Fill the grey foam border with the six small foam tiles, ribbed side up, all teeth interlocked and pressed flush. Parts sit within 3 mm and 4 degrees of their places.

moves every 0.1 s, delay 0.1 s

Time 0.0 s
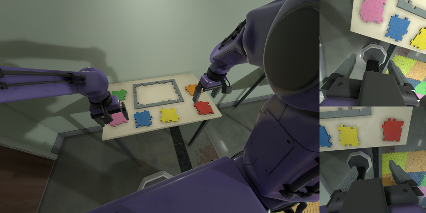C553 R557599339500600500595500532094e536505268 L452605311500600500595500531094e434505243

hold
B501500504
B504500514
B508500528
R498500501 B512500543
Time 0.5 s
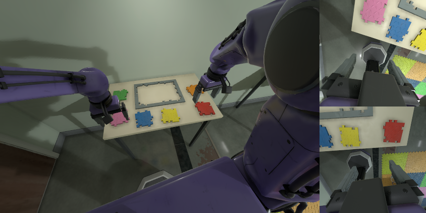C553 R557599339500600500595500532094e535505269 L452605311500600500595500531094e433505243

L497501501 B516501556
R497500501 B519501567
B522501574
L499500499 B523502578
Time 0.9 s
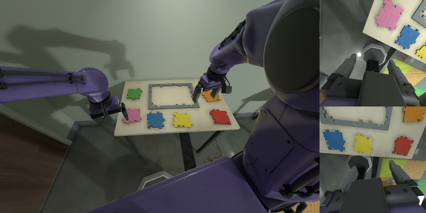C553 R557599339500600500595500532094e536505268 L452605311500600500595500531094e434505243

R499500500 B524502582
B523502581
B522502576
B520501571
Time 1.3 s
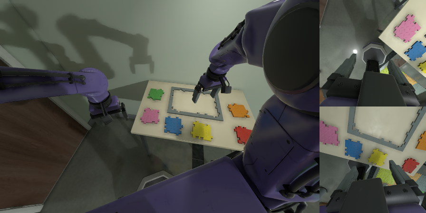C553 R557600339500600500595500532094e536505268 L452605311500600500595500531094e434505242

B518501562
B515501551
B511501538
R502500499 L501499500 B507500523
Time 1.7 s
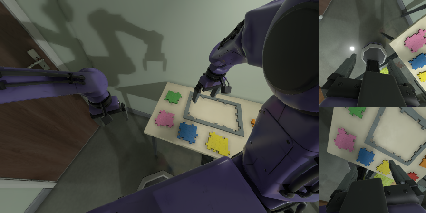C553 R557600339500600500595500532094e536505268 L452605311500600500595500531094e434505242

hold
R503499498 L502499500
hold
L501500500
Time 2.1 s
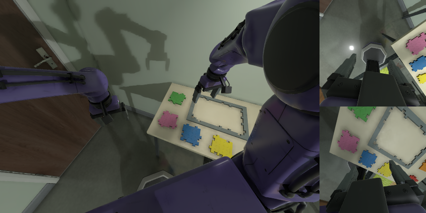C553 R557599339500600500595500531094e536505268 L452605311500600500595500531094e434505243

R500500500
hold
hold
hold
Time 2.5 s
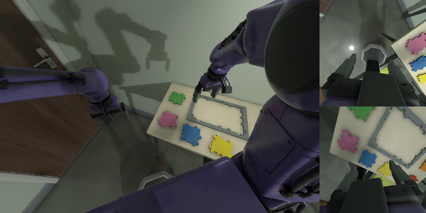C553 R557599339500600500595500532094e536505268 L452605311500600500595500531094e434505243

R500504504500506500460
R499509511500514500460
R499519521500526500460e496508528
R499527531500537500471e498512539
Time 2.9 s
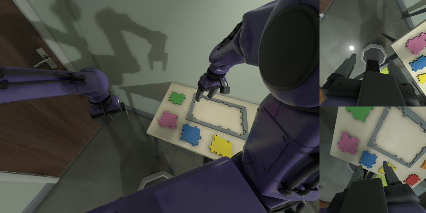C553 R557601342500600500598500521049e535506272 L452605311500600500595500531094e434505243

R499533537500546500500
R499536540500550500500e497521549
R498537541501552500500e498523549
R498537541501552500500
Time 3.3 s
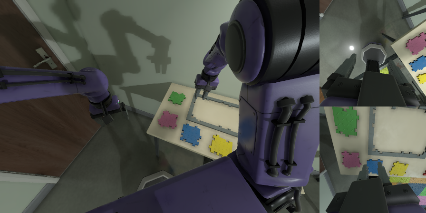C553 R557612353500600499596500473029e534511286 L452605311500600500595500531094e434505242

R498537542501552500500
R498538542501553500500
R498538542501553500500
R498538542501553500500
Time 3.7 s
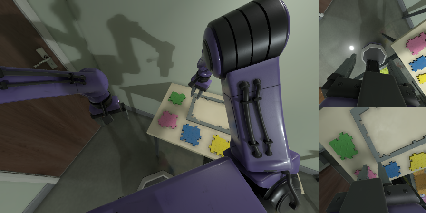C553 R556623365500600499569500427029e533521300 L452605311500600500595500531094e434505243

R498537541501552500500
R498537542501552500500
R498537542501552500500e498548534
R498538542501552500500
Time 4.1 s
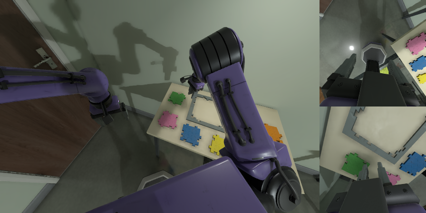C553 R556634378500600499521499402029e533534311 L452605311500600500595500531094e434505243

R499537541501552500500
R498535538501549500500
R499528531501540500500
R499520522501528500500
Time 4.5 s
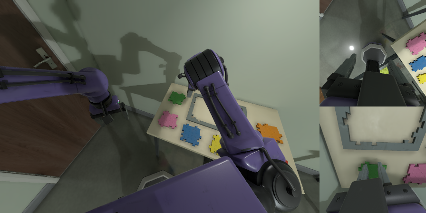C553 R556643388500600499476499403029e534545318 L452605311500600500595500531094e434505243

R499511513501517500500
hold
hold
hold
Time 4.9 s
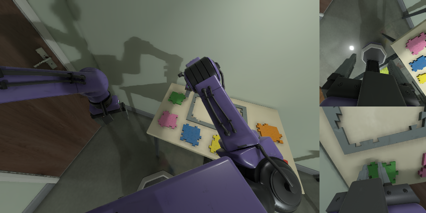C553 R555647392500600500457500410029e535552321 L452605311500600500595500531094e434505243

R500500501
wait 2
R501507500
R501515499
R501522499
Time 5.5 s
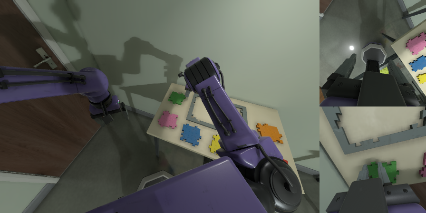C553 R555649393500600500457500410029e536553322 L452605311500600500595500531094e434505243

R501524499
R501522500500500499500
R500517500
R500513500
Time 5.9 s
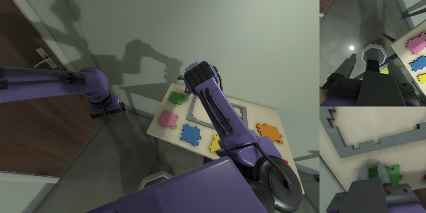C553 R556655392500600500457500410029e536556323 L452605311500600500595500531094e434505243

R500508500
hold
hold
R500501500
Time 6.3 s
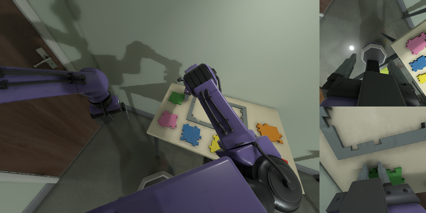C553 R556658392500600500457500410029e536559323 L452605311500600500595500531094e434505243

R500500500500500500470
hold
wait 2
R500499500
R500494500
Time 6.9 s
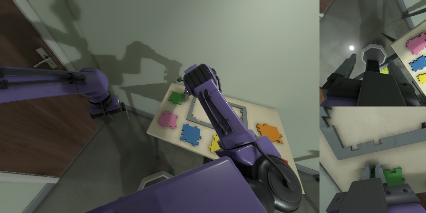C553 R556658392500600500457500410017e536559323 L452605311500600500595500531094e434505243

R500488500
R500479499
R500475499e495486495
R500478499
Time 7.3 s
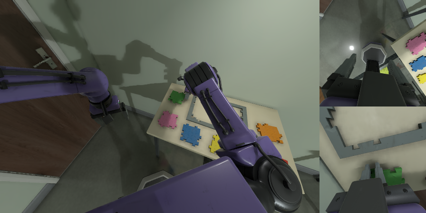C553 R556653392500600500457500410017e536556322 L452605311500600500595500531094e434505243

hold
hold
hold
hold
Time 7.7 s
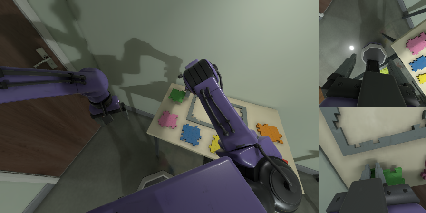C553 R556650392500600500457500410017e535554322 L452605311500600500595500531094e434505243

hold
R502499495500493500500
R506498489500485500500
R513498478500472500500
R518499468499460499500
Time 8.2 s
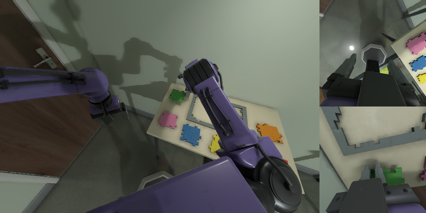C553 R557650391501600500464500407017e535552321 L452605311500600500595500531094e434505243

R522499461499451499500
R524500458499447499500e504470488
R525500457500445499500e507470488
R525500457500445499500
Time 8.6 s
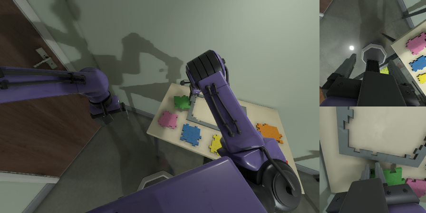C553 R563650380501600501512500401017e536543318 L452605311500600500595500531094e434505243

R525500456500444498500
R525500456500444498500
R524500457500445499500
R522500459500448499500
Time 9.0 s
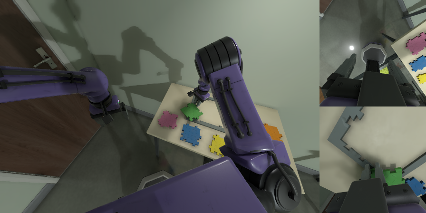C553 R571649367502600502564501423017e542533314 L452605311500600500595500531094e434505243

R518500467500458500500
R513500476500469500500
hold
R503500493500491499500
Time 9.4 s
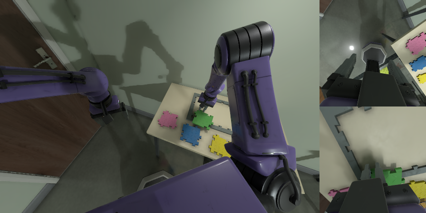C553 R576649357501600504590501457017e550527312 L452605311500600500595500531094e434505243

hold
R500499499
hold
hold
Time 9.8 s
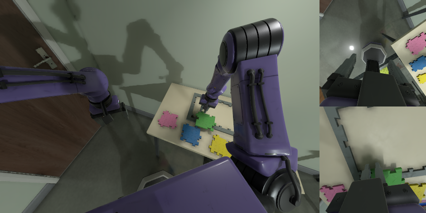C553 R576649356501600504592500461017e550527311 L452605311500600500595500531094e434505243

hold
R507501502
R516502505
R532503510
R545502515e526512512
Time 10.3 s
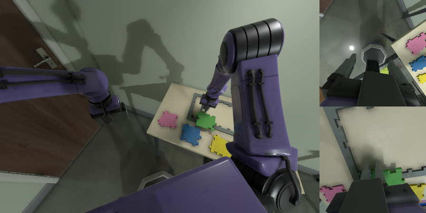C553 R579650357502600504592500461017e553528313 L452605311500600500595500531094e434505243

R554501517e531515513
R556501518500501500500e532516512
R546502515e527515510
R534504510e521514508
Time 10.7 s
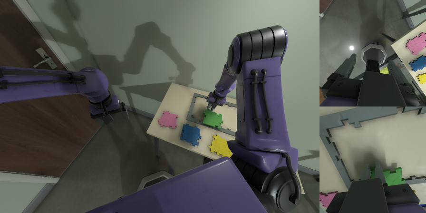C553 R594650362501600503592500461017e562532316 L452605311500600500595500531094e434505243

R519507506e513511506
R509509502e507509505
R503508501e504506504
Re501503502
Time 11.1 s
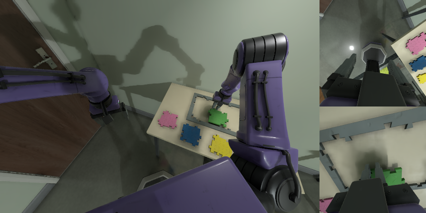C553 R600652364501600503592500461017e565535318 L452605311500600500595500531094e434505243

hold
hold
hold
hold
R500501500500500501500
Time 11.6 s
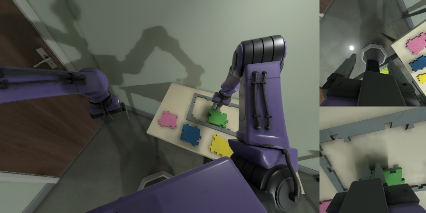C553 R601653364501600503592500461017e565536318 L452605311500600500595500531094e434505243

R500502500
R500503500
R500504500
R500504500
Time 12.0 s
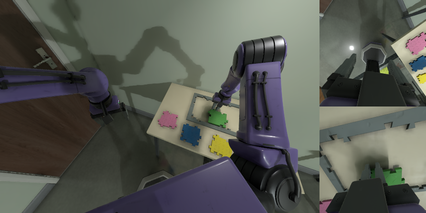C553 R601654364501600503592501461017e566536318 L452605311500600500595500531094e434505243

R500505500
R500506500
R500508500498500500500
R500508500497500501500
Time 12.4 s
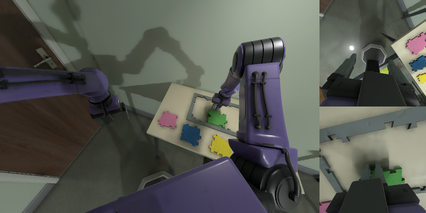C553 R601656364500600503592501461017e566537319 L452605311500600500595500531094e434505243

R500507499
hold
hold
hold
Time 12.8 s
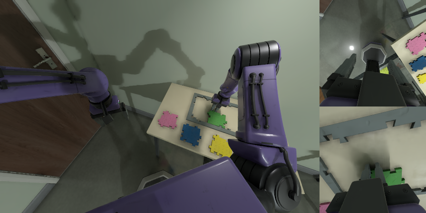C553 R601658364500600501592501461017e567539320 L452605311500600500595500531094e434505243

hold
R500500500500500500514
R500500500500500500509
hold
hold
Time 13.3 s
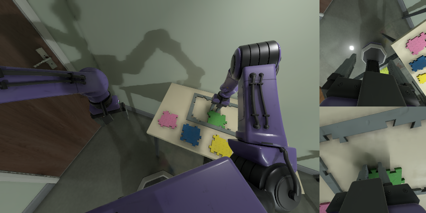C553 R601658364500600501592501461025e567539320 L452605311500600500595500531094e434505243

R500496500
R500489500
R499485490
R499485472
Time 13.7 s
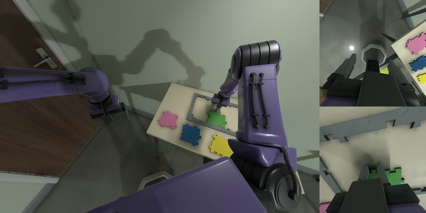C553 R601656364500600501592501461026e566538319 L452605311500600500595500531094e434505243

R498490454
R498497442499500500500
R498503447e503481486
R498508463e503492493
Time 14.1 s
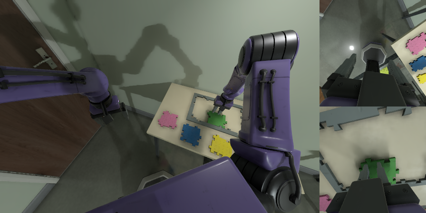C553 R600653354500600501592501461026e567531315 L452605311500600500595500531094e434505243

R499511481e502500500
R499512493e503505503
R500510498e503506504
Re502504503
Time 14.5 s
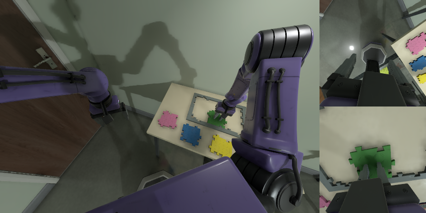C553 R600656345500600500592500461026e568530314 L452605311500600500595500531094e434505243

R500504500
hold
hold
hold
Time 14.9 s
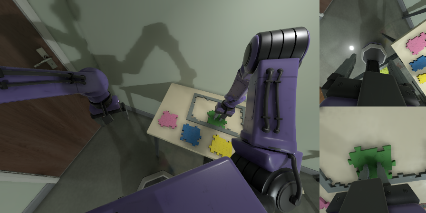C553 R600657345500600500592500461025e569530315 L453605311500600500595500531094e434505243

R500492500500500500504
R500481498
R498473492
R495472482
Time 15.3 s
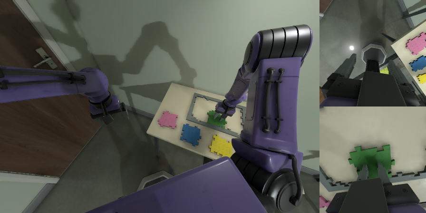C553 R600653344500600500592500461029e567527312 L452605311500600500595500531094e434505242

R491480464500501500500
R488489450500502500500
R487496439500503500500
R486499438500503500500
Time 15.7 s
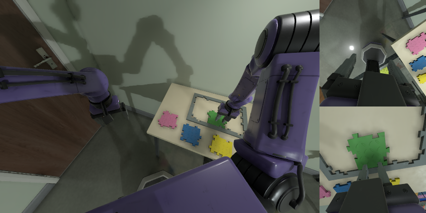C553 R597648332500600501591500459029e567520305 L452605311500600500595500531094e434505243

R488499447499503500500
R491498462
R494498478
hold
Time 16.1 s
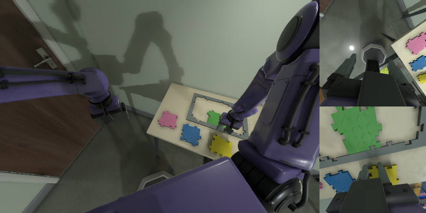C553 R594648319500600500590500457029e569515299 L452605311500600500595500531094e434505243

hold
hold
hold
R500507499
R500515498
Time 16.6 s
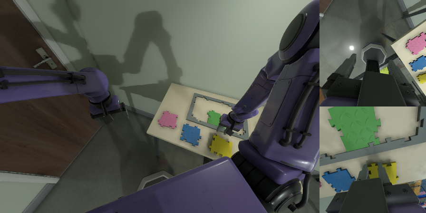C553 R593648318500600500590500457029e569515298 L452605311500600500595500531094e434505243

R500522498
R500524499500501500500
R500521500
R500517500
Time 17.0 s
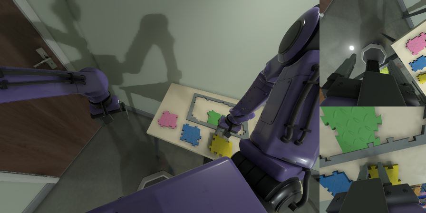C553 R593654317500600500590500456029e573518301 L452605311500600500595500531094e434505243

R500512500
R499508499
hold
R500502500
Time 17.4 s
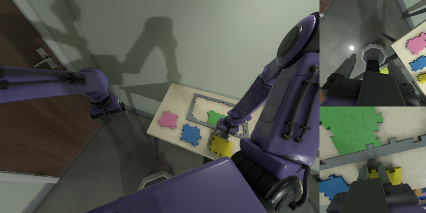C553 R594658317500600500590500456029e577521304 L452605311500600500595500531094e434505243

R500501500
R500500500500500500470
R500500500
hold
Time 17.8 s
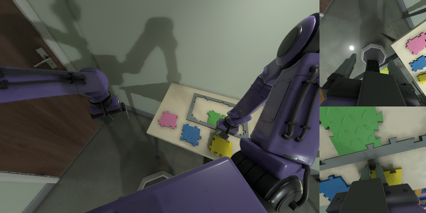C553 R593658317500600500590500456017e577522304 L452605311500600500595500531094e434505243

hold
R500499500
R500494500
R500488500
R500480499
R500475499
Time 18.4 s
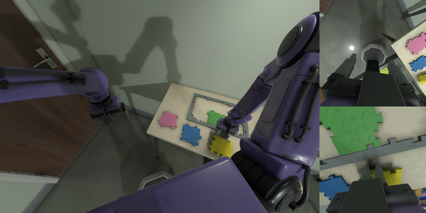C553 R594657317500600500590500456017e576521303 L452605311500600500595500531094e434505243

R500479499
R500486500
hold
hold
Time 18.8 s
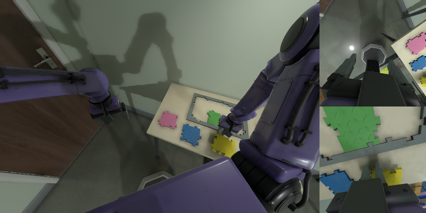C553 R594650317500600500590500456017e571516300 L452605311500600500595500531094e434505243

hold
hold
R499500507501493500500
R499501517501485500500
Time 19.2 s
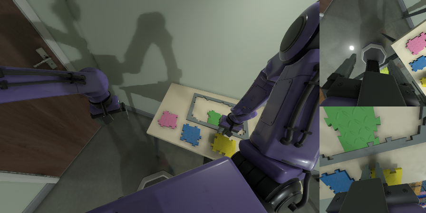C553 R594650317500600500590500456017e571516300 L452605311500600500595500531094e434505243

R499502533501471500500
R499502547501460500500e495512515
R498502557501451500500
R497501562501446500500
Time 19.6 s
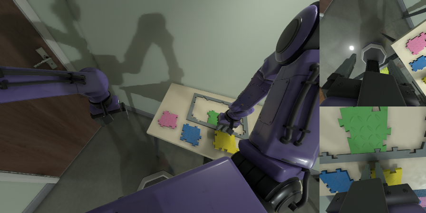C553 R593650324500600501597500477017e571518302 L452605311500600500595500531094e434505243

R496500563501444500500
R497500563501444500500
R497499564502444500500
R498500563502445501500
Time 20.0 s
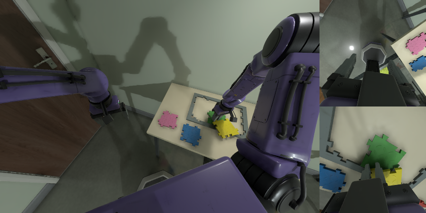C553 R592651345499600501592500540017e572524308 L452605311500600500595500531094e434505243

R498500563502446501500
R498500559501449501500
R499501548501458500500
R499503534501470500500
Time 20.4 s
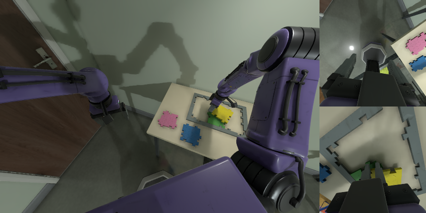C553 R592651362497600501561501579017e577530312 L452605311500600500595500531094e434505243

R499506519501482500500
R499508509
R500507503
R500505501
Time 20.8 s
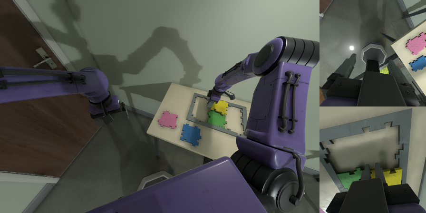C553 R591652370497600501538500593017e580536315 L452605311500600500595500531094e434505243

hold
hold
hold
R499500500500501499500
R499501500
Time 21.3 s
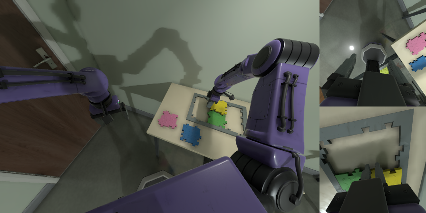C553 R591653371497600501538500593017e580536315 L452605311500600500595500531094e434505243

R499502500
R500503500
R500504500
R500505500
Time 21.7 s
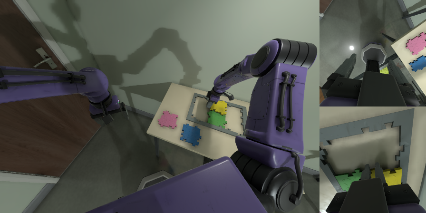C553 R591654371498600501538500592017e579537316 L452605311500600500595500531094e434505243

R500506499
R500506499500500499500
R500508500499500498500
R499509500
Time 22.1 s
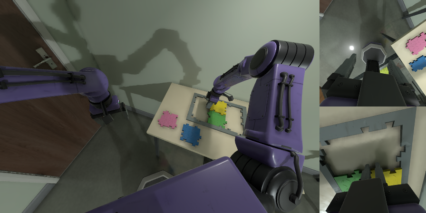C553 R591656370498600501538500592017e579537316 L452605311500600500595500531094e434505243

R499507500499500498500e491505506
hold
R500501500
hold
